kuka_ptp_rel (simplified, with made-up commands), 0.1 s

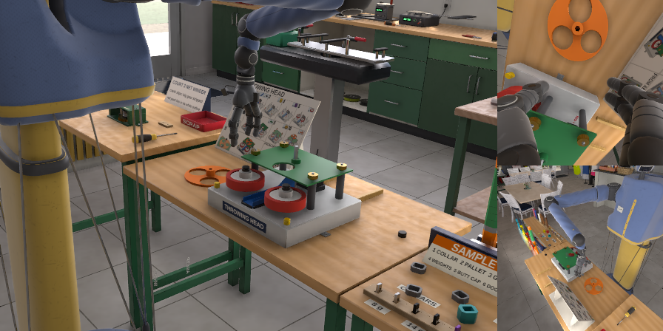R joints 87 21 -112 117 -71 -12 157, 568 -11 935, 0 0 -100, 89 45 -1, 103, tips 0 -68 177, 15 57 178, -15 59 178. Torso joints 872. Base. Camera -515 -1518 1548, 55 75 -36, 81 -58 3

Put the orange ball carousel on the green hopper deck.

PTP_REL {A1 -0.94, A2 -1.87, A3 -0.24, A4 -0.15, A5 0.34, A6 -1.33, A7 -2.36}
GRIP(84.8)
SET_thumb({thumb_x 0.0, thumb_y 3.4, thumb_z 0.0})
SET_index({index_x 0.0, index_y -3.5, index_z 0.0})
SET_middle({middle_x 0.0, middle_y -3.0, middle_z 0.0})
